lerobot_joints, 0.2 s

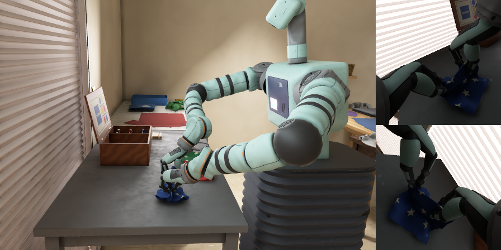R joints 83 21 -87 93 62 -89 116, 488 63 54, 1 -5 -100, 98 20 1, 0, tips 12 29 106, 18 40 105, 2 40 106. L joints 58 67 -78 113 23 -28 109, 488 140 54, 2 -52 -85, -98 16 -12, 0, tips 14 -30 105, 19 -42 105, 4 -44 105. Torso joints 217. Base. Camera 520 1014 478, -9 -97 -24, -100 8 3
{"right_j1.pos": 82.9, "right_j2.pos": 20.9, "right_j3.pos": -87.0, "right_j4.pos": 93.4, "right_j5.pos": 61.5, "right_j6.pos": -89.5, "right_j7.pos": 115.7, "right_grip.pos": 0, "right_thumb_x.pos": 12.3, "right_thumb_y.pos": 28.8, "right_thumb_z.pos": 105.7, "right_index_x.pos": 17.7, "right_index_y.pos": 40.4, "right_index_z.pos": 104.9, "right_middle_x.pos": 1.7, "right_middle_y.pos": 39.8, "right_middle_z.pos": 106.5, "left_j1.pos": 57.6, "left_j2.pos": 67.4, "left_j3.pos": -78.5, "left_j4.pos": 113.4, "left_j5.pos": 22.6, "left_j6.pos": -28.0, "left_j7.pos": 108.9, "left_grip.pos": 0, "left_thumb_x.pos": 13.5, "left_thumb_y.pos": -30.4, "left_thumb_z.pos": 105.1, "left_index_x.pos": 19.3, "left_index_y.pos": -41.5, "left_index_z.pos": 105.3, "left_middle_x.pos": 4.2, "left_middle_y.pos": -43.7, "left_middle_z.pos": 104.9, "t1.pos": 217.2, "forward.pos": 0.0, "left.pos": 0.0, "turn_left.pos": 0.0}

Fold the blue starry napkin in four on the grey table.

{"right_j1.pos": 83.0, "right_j2.pos": 19.5, "right_j3.pos": -88.9, "right_j4.pos": 92.5, "right_j5.pos": 61.3, "right_j6.pos": -90.1, "right_j7.pos": 116.9, "right_grip.pos": 0, "right_thumb_x.pos": 14.7, "right_thumb_y.pos": 53.6, "right_thumb_z.pos": 95.7, "right_index_x.pos": 16.1, "right_index_y.pos": 27.4, "right_index_z.pos": 99.3, "right_middle_x.pos": 4.6, "right_middle_y.pos": 31.0, "right_middle_z.pos": 101.6, "left_j1.pos": 54.3, "left_j2.pos": 66.6, "left_j3.pos": -76.7, "left_j4.pos": 112.4, "left_j5.pos": 19.4, "left_j6.pos": -26.5, "left_j7.pos": 109.3, "left_grip.pos": 0, "left_thumb_x.pos": 15.3, "left_thumb_y.pos": -52.0, "left_thumb_z.pos": 96.4, "left_index_x.pos": 15.6, "left_index_y.pos": -27.0, "left_index_z.pos": 98.8, "left_middle_x.pos": 4.2, "left_middle_y.pos": -38.2, "left_middle_z.pos": 102.1, "t1.pos": 216.4, "forward.pos": 0.0, "left.pos": -0.1, "turn_left.pos": 0.0}
